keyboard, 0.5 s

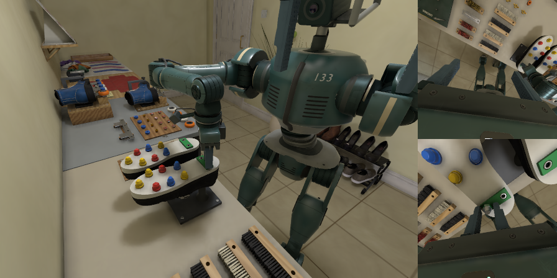R 0 354 466, 1 100 0, -12 0 99, 26. L 136 46 225, 0 100 0, -74 0 68, 110. Base. Camera 527, 0 52 86, 100 -1 0

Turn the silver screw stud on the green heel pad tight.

R> k1 q58
